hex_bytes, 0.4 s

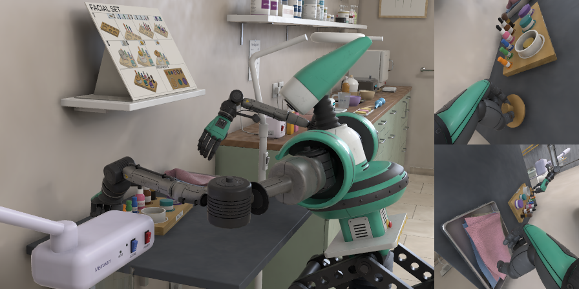R -14 436 2146, -37 89 27, -27 18 -95, 36, tips 15 21 124, 21 72 125, 4 73 125, -12 72 122, -27 75 109. L -280 533 1536, -17 98 -5, 29 0 -96, 5, tips 15 -32 124, 16 -59 124, 7 -44 68, -10 -40 59, -21 -39 54. Base. Camera 1343, 0 18 98, 100 -2 0

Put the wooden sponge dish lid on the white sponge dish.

8008008008008008009DE8008008008008008008008008008008008008008008007FD7FB6CD800800800FFF8008008008008008008017FE7D78017F47F87FC7F67F1800800800
